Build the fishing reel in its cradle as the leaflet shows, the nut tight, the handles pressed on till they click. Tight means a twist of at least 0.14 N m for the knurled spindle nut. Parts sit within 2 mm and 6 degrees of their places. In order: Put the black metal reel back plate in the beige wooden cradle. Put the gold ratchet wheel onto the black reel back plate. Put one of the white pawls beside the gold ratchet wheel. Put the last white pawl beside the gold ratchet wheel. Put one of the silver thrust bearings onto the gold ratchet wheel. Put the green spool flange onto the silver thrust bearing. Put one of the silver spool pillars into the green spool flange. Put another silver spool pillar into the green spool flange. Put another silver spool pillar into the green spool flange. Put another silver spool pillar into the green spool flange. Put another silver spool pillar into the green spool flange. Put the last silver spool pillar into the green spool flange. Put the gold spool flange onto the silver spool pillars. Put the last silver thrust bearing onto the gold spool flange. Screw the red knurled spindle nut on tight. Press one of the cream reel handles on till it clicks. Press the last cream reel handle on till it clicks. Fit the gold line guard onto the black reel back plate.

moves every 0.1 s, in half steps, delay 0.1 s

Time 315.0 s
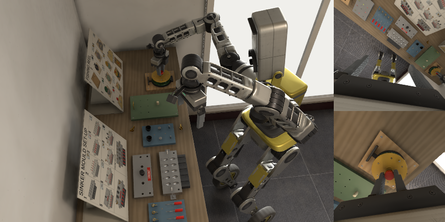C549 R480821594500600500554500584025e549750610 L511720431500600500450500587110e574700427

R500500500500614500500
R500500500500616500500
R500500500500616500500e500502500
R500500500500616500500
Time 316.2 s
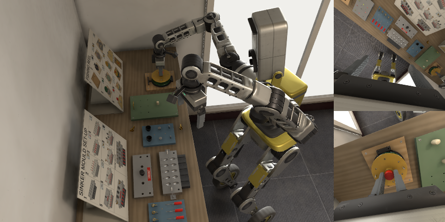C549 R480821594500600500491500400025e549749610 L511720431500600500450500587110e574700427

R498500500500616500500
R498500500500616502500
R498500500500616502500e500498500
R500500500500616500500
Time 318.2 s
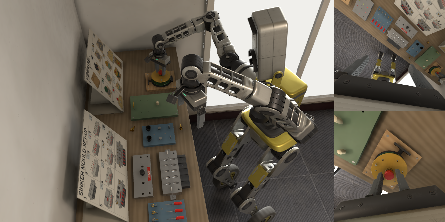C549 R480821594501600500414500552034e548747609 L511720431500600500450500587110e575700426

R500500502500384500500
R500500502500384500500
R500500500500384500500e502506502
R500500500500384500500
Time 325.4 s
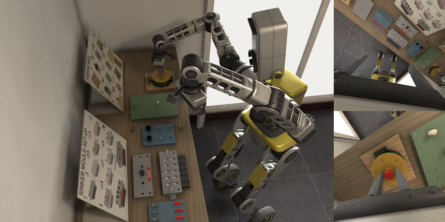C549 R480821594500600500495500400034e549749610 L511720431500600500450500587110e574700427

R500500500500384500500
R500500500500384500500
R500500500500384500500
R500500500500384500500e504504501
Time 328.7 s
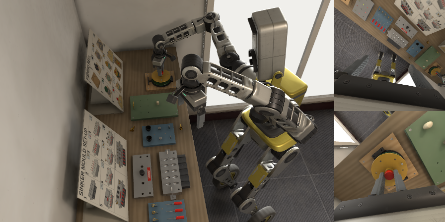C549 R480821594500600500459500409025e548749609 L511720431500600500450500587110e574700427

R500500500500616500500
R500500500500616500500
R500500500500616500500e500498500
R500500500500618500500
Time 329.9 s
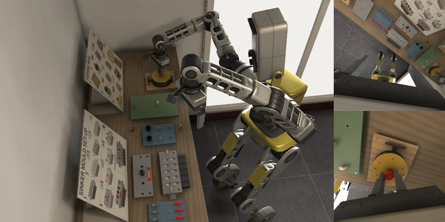C549 R480821594500600500445500584025e548747609 L511720431500600500450500587110e574700427

R500500500500504500509
hold
hold
R500498500500500500500
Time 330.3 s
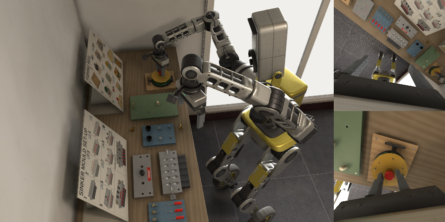C549 R480821594500600500446500584034e548747609 L511720431500600500450500587110e574700427

R500484500500498500500
R501466496500494500500e508506503
R509458477500480500500
R516462453500466500500
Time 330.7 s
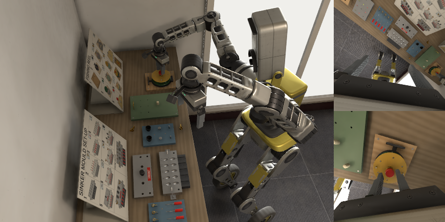C549 R480816593500600500443500582034e549747609 L511720431500600500450500587110e574700427

R526480428500456500500
R533500406500448500500
R534520400500446500500
R535532402500446500490
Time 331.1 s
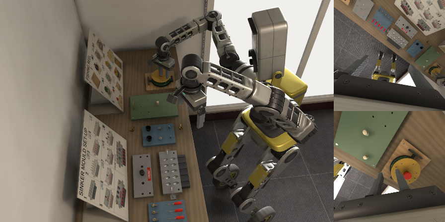C549 R486814576500600500418500558034e550747610 L511720431500600500450500587110e574700427

R532546411500446500500
R526554424498450498500
R515550451498464498500
R509540479500478500500
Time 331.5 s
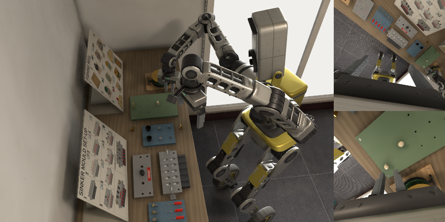C549 R493824558500600500403500523024e542748608 L511720431500600500450500587110e574700427

R503522493500490500500
hold
hold
hold
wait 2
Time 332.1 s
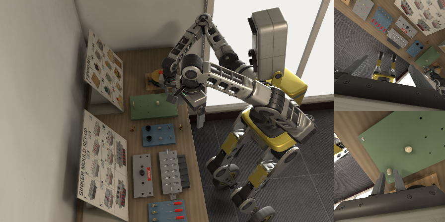C549 R493828557500600500401500517024e539750607 L511720431500600500450500587110e574700427

hold
R500504500
R500510500
R500518500
R500522500
R500522500
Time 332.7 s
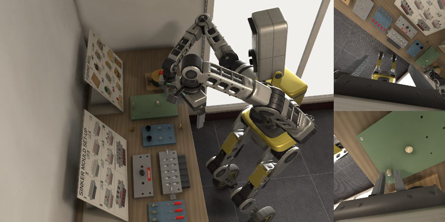C549 R493829557500600500401500517024e539750607 L511720431500600500450500587110e574700427

R500518500
R500512500
hold
hold
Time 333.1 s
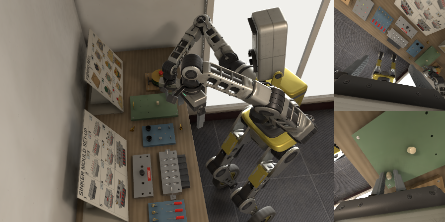C549 R493834557500600500401500517024e537750606 L511720431500600500450500587110e574700427

R500500500500500500476
hold
hold
hold
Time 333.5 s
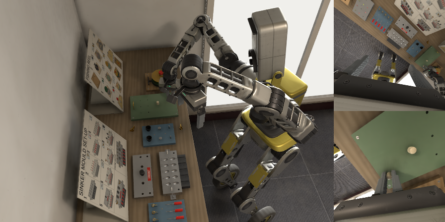C549 R493834557500600500401500517014e537750606 L511720431500600500450500587110e574700427

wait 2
R500484502500502500500e508504503
R497466508500504500500
R492450529500506500500
R486442555500510500500
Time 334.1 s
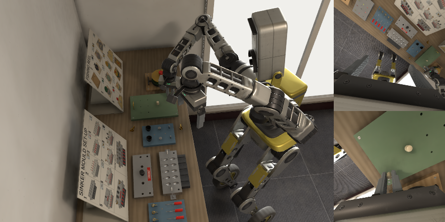C549 R493829558500600500402500519014e539750607 L511720431500600500450500587110e574700427

R480446574500512500500
R476454584500512500500
R472464591500514500500e533496507
R473472595500514500500
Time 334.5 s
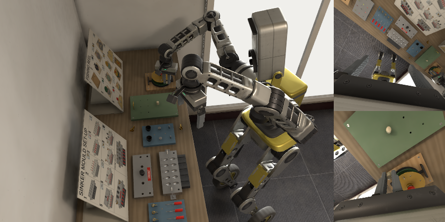C549 R488818575500600500404500527014e548746609 L511720431500600500450500587110e574700427

R473480597502514500500
R473490595502512500500
R476504586502512502500
R480518574500510502500
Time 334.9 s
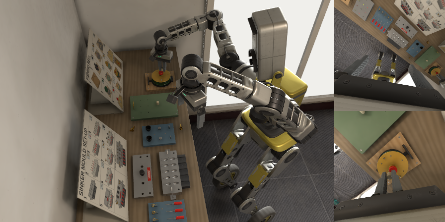C549 R482814595500600500407500537014e552746610 L511720431500600500450500587110e575700427

R487528548500508500500e490510499
R493528521e490510499
R497518505e498506500
hold
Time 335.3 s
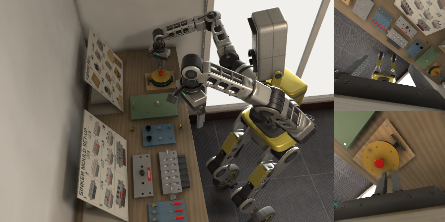C549 R480820604500600499409501541014e550747610 L511720431500600500450500587110e574700427

hold
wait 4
R499504504
R497510507
R497514505
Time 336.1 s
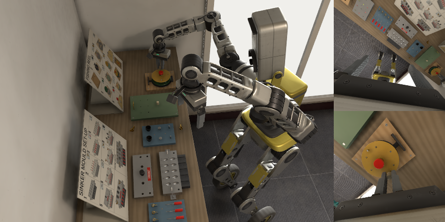C549 R480820604500600500409500541014e550748610 L511720431500600500450500587110e574700427

R498514500
R500512498
R500510500
R500508500
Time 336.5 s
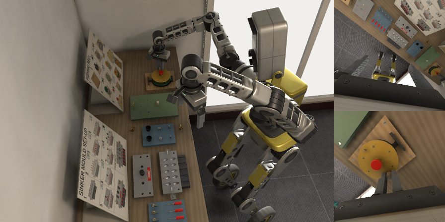C549 R479823605500600500409500541014e548748609 L511720431500600500450500587110e574700427

hold
R500500500
hold
hold
R500504500
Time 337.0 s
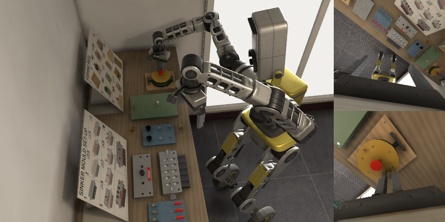C549 R479824605500600500409500541014e548748609 L511720431500600500450500587110e574700427

R500506500
R500508500
R500512500
R500514500
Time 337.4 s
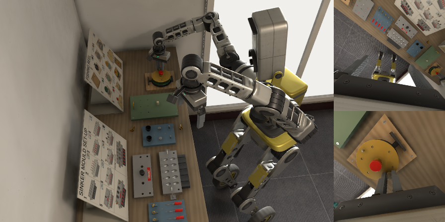C549 R479824605500600500409500541014e548748609 L511720431500600500450500587110e574700427

R500516500
hold
hold
R502508500
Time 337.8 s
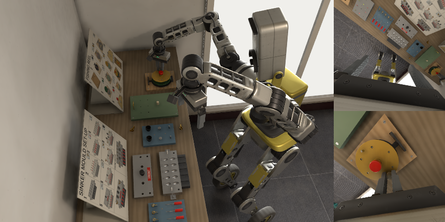C549 R479825605500600500409500541014e548748609 L512720430500600500450500587110e574700427

R502502500
R500496500
R500492500
hold
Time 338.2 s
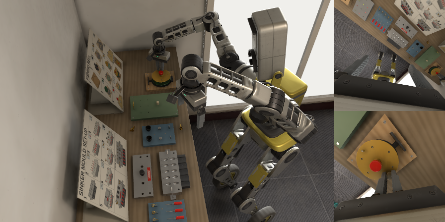C549 R479824605500600500409500541014e548748609 L511720431500600500450500587110e574700427

R500496500
hold
hold
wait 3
R500500500
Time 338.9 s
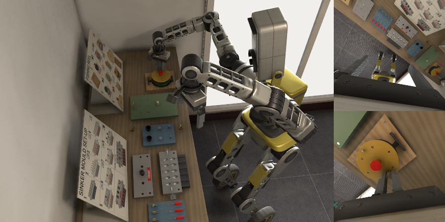C549 R479824605500600500409500541014e548748609 L511720431500600500450500587110e574700427

R500502500
hold
R500502500500500500510
hold
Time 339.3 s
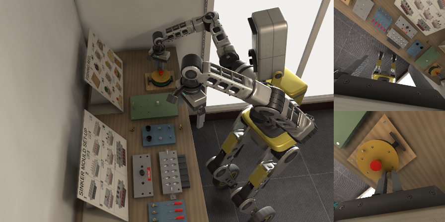C549 R479824605500600500409500541014e548748609 L511720431500600500450500587110e574700427

hold
hold
hold
hold
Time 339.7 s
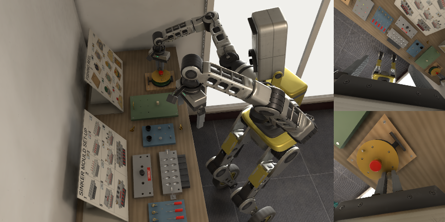C549 R479824605500600500409500541014e548748609 L511720431500600500450500587110e574700427

hold
hold
R500496500
R502482500
R502466498500496500500
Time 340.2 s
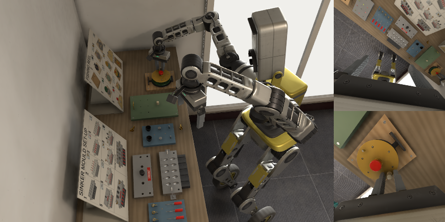C549 R479823605500600500409500541024e548748609 L511720431500600500450500587110e574700427

R499456492500476500500
R498456484500450500500e506502501
R498468470500420500500e502508502
R498482460500400500500e498504500
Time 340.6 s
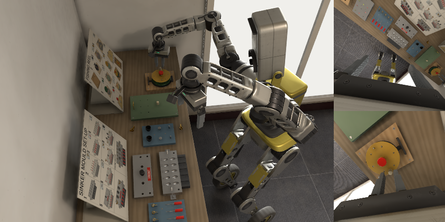C549 R479815602500600500401500516024e550747610 L511720431500600500450500587110e574700427

R497492454500392500500e492504499
R497498452500392500500e488504498
R495500450500392500500e486508498
R497502452500390500500e486510498
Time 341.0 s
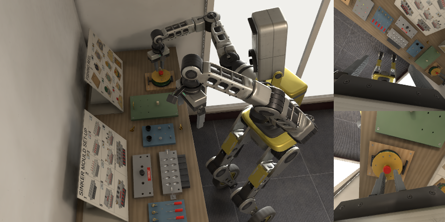C549 R478813592500600500420500440024e548748609 L511720431500600500450500587110e574700427

R497504454500390500500
R497504452500392500500
R497504452500392500500
R497506454500390500500
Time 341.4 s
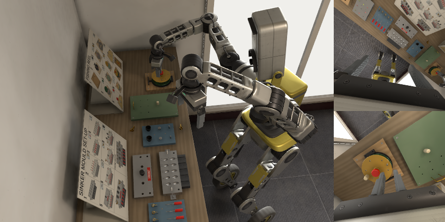C549 R478813582500600500489500401024e545750609 L511720431500600500450500587110e575700427

R497506454500390500500
R497506452500392500500e479514495
R497508452500392500500
R497510452500390500500
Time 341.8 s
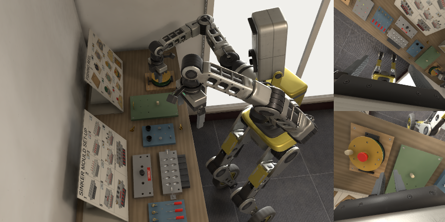C549 R477815571500600500565500424024e540751607 L511720431500600500450500587110e574700427

R497510454500390500500
R497512454500392500500
R497514454500392500500
R496514456500392500500
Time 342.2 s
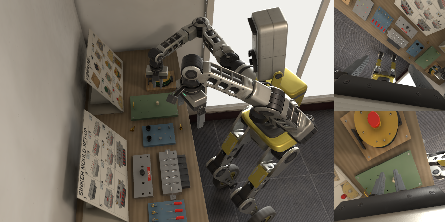C549 R477817561500600500600500496024e534753605 L511720431500600500450500587110e574700427

R496516456500390498500
R498520456500390498500
R498524460500392500500
R499526464500394500500
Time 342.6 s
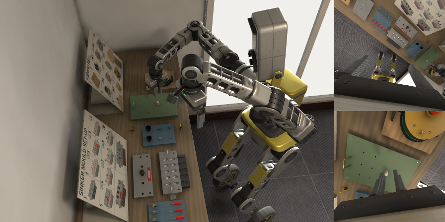C549 R476821552500600500571499571024e528756602 L511720431500600500450500587110e574700427

R498530474500410500500
R498530486500432500500
R499518494500462500500
hold
